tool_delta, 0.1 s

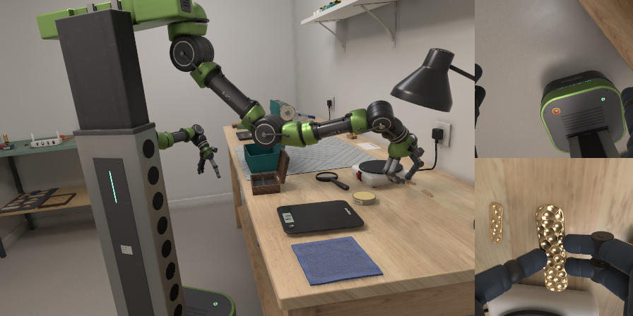R 489 409 975, 8 100 0, -96 8 -25, 13, tips 0 -14 129, 12 16 131, -12 16 131. L -212 565 1715, 1 100 1, 72 0 -69, 126, tips 0 75 145, 12 -74 147, -12 -74 147. Base. Camera 1323, -3 28 96, 99 10 0

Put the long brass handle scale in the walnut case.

R481539450510507503487t500510494i500492496m500492496 L500500500 B500500500
